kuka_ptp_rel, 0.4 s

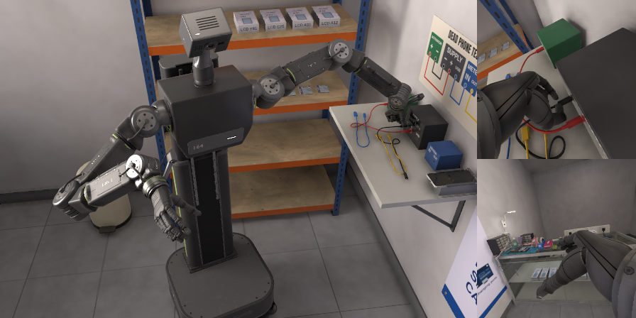R joints 31 57 -15 138 31 -67 98, 518 -204 296, 60 61 -52, 80 -52 30, 81, tips 13 -10 103, 18 89 104, 3 90 105, -11 90 102, -24 88 86. L joints 46 109 -94 68 90 -55 139, 108 807 40, 29 24 -93, 94 -27 22, 5, tips 15 -27 90, 15 -50 92, 6 -38 53, -9 -36 47, -18 -35 43. Torso joints 714. Base. Camera 1234 -362 1026, -74 29 -60, 39 92 -4

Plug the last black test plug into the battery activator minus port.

R: PTP_REL {A1 0.14, A2 -0.10, A3 -0.13, A4 -0.01, A5 -0.06, A6 -0.12, A7 -0.02}
L: PTP_REL {A1 -5.17, A2 2.64, A3 5.21, A4 9.27, A5 -9.18, A6 -7.85, A7 7.39}
L: GRIP(13.5)
L: SET_thumb({thumb_x -0.7, thumb_y 1.2, thumb_z 0.4})
L: SET_index({index_x -0.5, index_y -3.9, index_z -0.6})
L: SET_middle({middle_x 0.0, middle_y 0.1, middle_z 6.2})
L: SET_ring({ring_x 0.1, ring_y 1.5, ring_z 5.4})
L: SET_little({little_x -0.2, little_y 0.4, little_z 5.0})
